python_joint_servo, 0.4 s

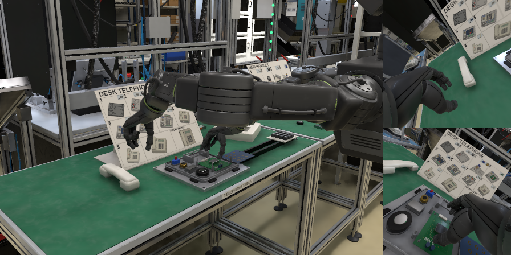R joints 84 9 -103 95 35 -71 106, 536 100 71, 12 20 -97, 99 -1 12, 63, tips 13 4 105, 17 86 105, 3 73 105, -10 75 102, -22 77 91. L joints 119 74 -122 104 69 -58 52, 541 401 171, -1 -2 -100, -97 -26 1, 31, tips 13 -17 104, 20 -61 105, 5 -62 105, -8 -34 56, -18 -33 50. Torso joints 758. Base. Camera -203 983 506, 66 -70 -29, -73 -69 0
right.servo_j([1.464, 0.153, -1.795, 1.659, 0.618, -1.234, 1.846])
right.gripper.move(0.063)
right.move_thumb(0.013, 0.004, 0.105)
right.move_index(0.017, 0.086, 0.105)
right.move_middle(0.003, 0.073, 0.105)
right.move_ring(-0.010, 0.075, 0.102)
right.move_little(-0.022, 0.077, 0.091)
left.servo_j([2.078, 1.294, -2.134, 1.818, 1.208, -1.013, 0.905])
left.gripper.move(0.031)
left.move_thumb(0.013, -0.017, 0.104)
left.move_index(0.020, -0.061, 0.105)
left.move_middle(0.005, -0.062, 0.105)
left.move_ring(-0.008, -0.034, 0.056)
left.move_little(-0.018, -0.033, 0.050)
torso.move(0.758)
base.move(0.000, 0.000, 0.000)

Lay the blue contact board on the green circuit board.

right.servo_j([1.432, 0.145, -1.810, 1.637, 0.581, -1.217, 1.858])
right.gripper.move(0.054)
right.move_thumb(0.013, 0.010, 0.105)
right.move_index(0.017, 0.087, 0.105)
right.move_middle(0.003, 0.065, 0.105)
right.move_ring(-0.010, 0.067, 0.102)
right.move_little(-0.023, 0.071, 0.091)
left.gripper.move(0.032)
left.move_ring(-0.009, -0.034, 0.055)
